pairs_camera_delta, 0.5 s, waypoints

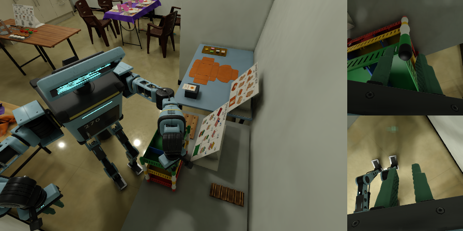R -456 360 633, 0 65 76, -70 54 -46, 22. L -4 238 757, 1 67 74, -80 45 -40, 34. Base. Camera 1070, 0 -66 -75

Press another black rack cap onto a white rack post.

R: position x=+0 y=+0 z=+0 | L: position x=+12 y=-65 z=-21 rotation rx=+0.1 ry=+2.3 rz=+2.4 grip=+3 | base forward=+0 left=+0 turn_left=+0.0
